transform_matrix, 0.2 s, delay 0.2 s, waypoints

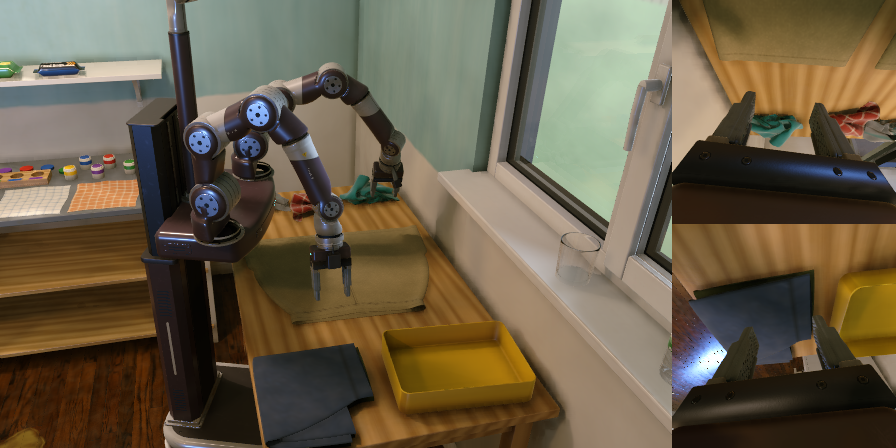R 366 -268 193, 8 -22 -97, 94 35 0, 66. L 467 340 184, -10 36 -93, -98 -18 4, 66. Base. Camera 509 -1489 1074, -10 87 -49, 99 12 1
right matrix: -0.338 0.938 0.081 0.366 0.912 0.347 -0.217 -0.268 -0.232 0.000 -0.973 0.193; gripper: 0.066
left matrix: 0.157 -0.982 -0.101 0.467 -0.915 -0.183 0.359 0.340 -0.371 0.036 -0.928 0.184; gripper: 0.066
base: 0.000 0.000 0.000

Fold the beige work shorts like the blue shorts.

right matrix: -0.336 0.938 0.083 0.411 0.912 0.346 -0.220 -0.222 -0.235 0.002 -0.972 0.193; gripper: 0.069
left matrix: 0.152 -0.984 -0.096 0.486 -0.914 -0.177 0.364 0.352 -0.375 0.033 -0.926 0.179; gripper: 0.069
base: 0.000 0.000 -0.001
